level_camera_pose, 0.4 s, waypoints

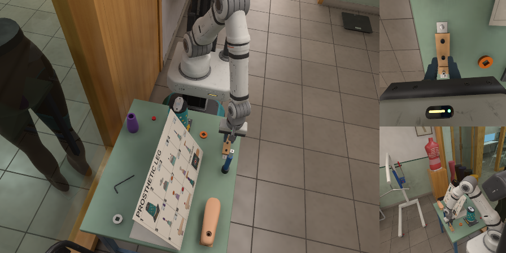R 242 1060 660, 0 100 0, -99 0 15, 22. Base. Camera 1105, 5 82 56, 100 -6 0
R560765415500600500401500515022 B500500500

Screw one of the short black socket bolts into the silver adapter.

R560770415500600500401500515018
